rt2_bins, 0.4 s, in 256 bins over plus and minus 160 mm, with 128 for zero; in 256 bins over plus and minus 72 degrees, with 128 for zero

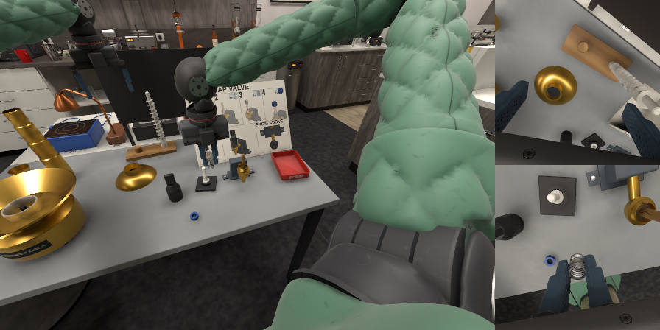R 507 -239 161, -1 -1 -100, -36 -93 1, 18. L 901 -111 281, 0 0 -100, 0 -100 0, 110. Camera 128 -57 476, 60 -50 -63, -64 -77 0

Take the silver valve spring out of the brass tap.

0 129 132 58 128 128 128 224 128 128 128 128 128 128 0
